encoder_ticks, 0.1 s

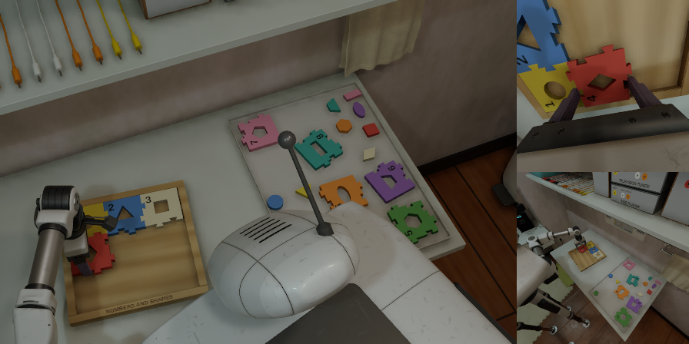R joints -72 94 92 110 86 86 75, 689 138 37, 0 -2 -100, -92 39 -1, 87. Torso joints 536. Base. Camera -118 264 1426, 45 -34 -83, -60 -80 1
1224,3120,3098,3300,3027,3025,2905,87,536,0,0,2048

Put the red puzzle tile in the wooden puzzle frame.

1224,3121,3098,3300,3027,3025,2905,96,536,0,0,2048
